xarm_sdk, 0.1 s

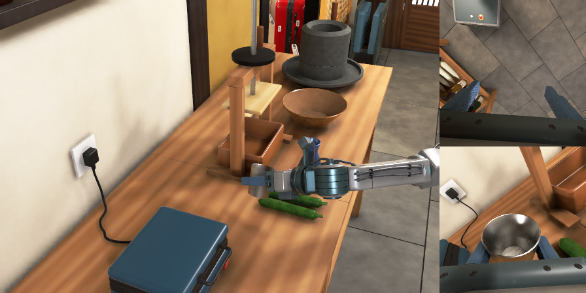R 685 -514 103, 53 -76 -37, -83 -37 -43, 61. L 450 379 386, 0 0 -100, 0 100 0, 110. Camera 1072 310 789, -28 -79 -54, -94 35 -2
right.set_servo_cartesian([685.4, -513.9, 103.0, -131.2, -55.4, -109.2])
right.set_gripper_position(471)
left.set_servo_cartesian([450.5, 378.5, 385.8, 179.9, -0.1, 180.0])
left.set_gripper_position(850)

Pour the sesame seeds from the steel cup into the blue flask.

right.set_servo_cartesian([710.8, -504.2, 76.5, -162.0, -67.3, -80.9])
right.set_gripper_position(397)
left.set_servo_cartesian([450.6, 378.8, 385.7, 180.0, -0.1, 180.0])
